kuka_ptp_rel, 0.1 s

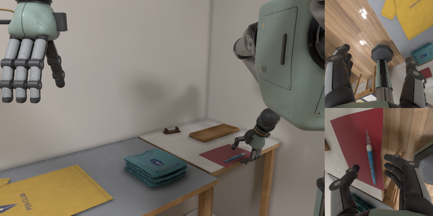R joints 159 92 80 123 69 -39 -80, 42 -511 22, 31 -35 -89, -59 67 -46, 60, tips 0 -57 145, 23 21 146, 0 21 146, -23 21 147. L joints 134 10 -131 76 -72 49 -122, 604 125 439, 0 0 -100, 0 -100 0, 126, tips 0 76 145, 23 -74 147, 0 -74 147, -23 -74 147. Torso joints 821. Base. Camera 354 606 521, 5 -97 -24, -100 -5 0

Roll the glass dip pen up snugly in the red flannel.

R: PTP_REL {A1 -4.37, A2 2.32, A3 4.66, A4 -1.93, A5 2.69, A6 0.17, A7 -2.08}
R: GRIP(61.0)
L: PTP_REL {A1 -0.11, A2 0.04, A3 0.01, A4 0.02, A5 0.07, A6 -0.10, A7 0.04}
SET_torso({t1 0.9})
